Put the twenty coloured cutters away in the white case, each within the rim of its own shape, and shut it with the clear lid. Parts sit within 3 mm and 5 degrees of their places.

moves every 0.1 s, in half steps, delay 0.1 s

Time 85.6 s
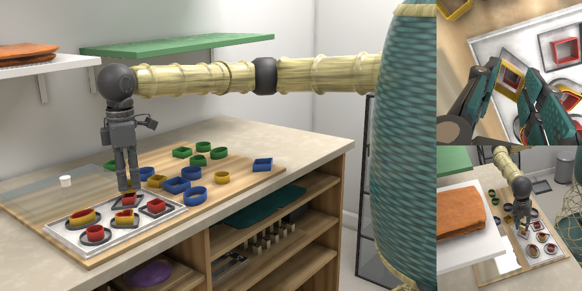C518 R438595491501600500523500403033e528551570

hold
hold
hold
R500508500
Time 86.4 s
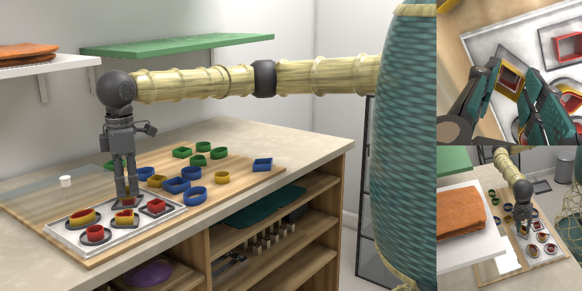C518 R437599490500600500522500402033e528553569

R497504499
hold
R502502499
R504504498e503510501
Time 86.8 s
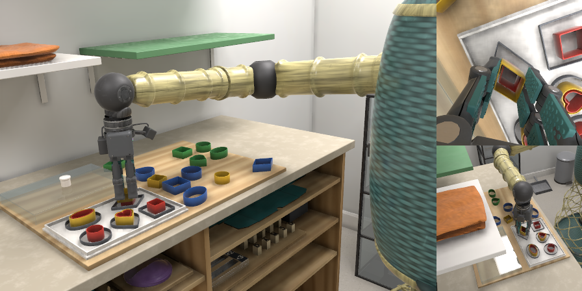C518 R437600490500600500520500402033e527553568

R502508499
R500512500
R500514500
R500510500
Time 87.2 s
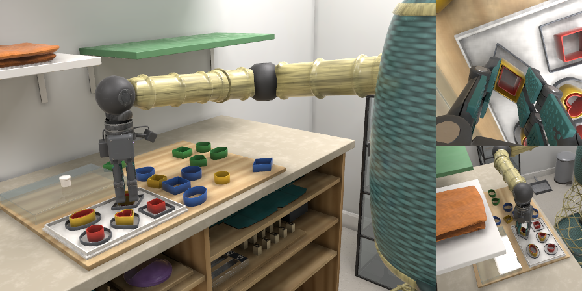C518 R437602490500600500520500402033e527555568

hold
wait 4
R502502499
hold
hold
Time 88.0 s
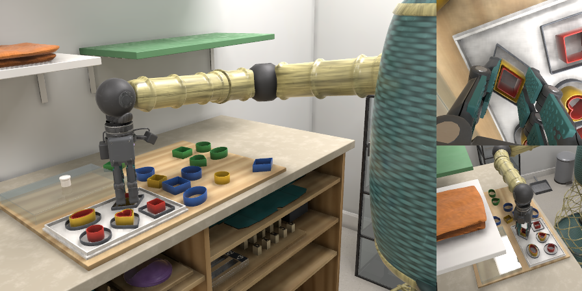C518 R437603490500600500520500402033e527555568

R500502500500502500517
hold
hold
hold
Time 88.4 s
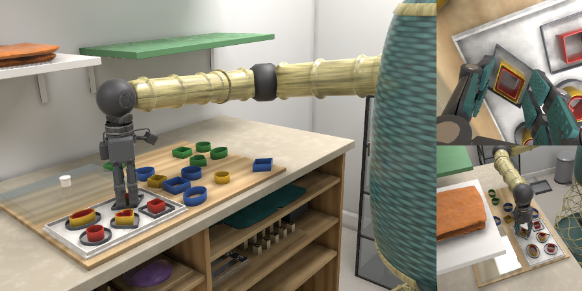C518 R437603490500600500519500402051e528555568

R500486500
R500464500e498484501
R506456511500506500500e504484507
R516468530500518500500e519490522
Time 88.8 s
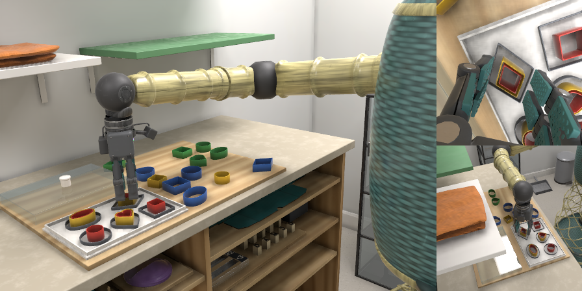C518 R437598490499600500519500402050e527553568

R526482557500534500500e537496539
R535494579499548498500e553500553
R541498589499556498500e562506557
R541500594500558500500e567506557
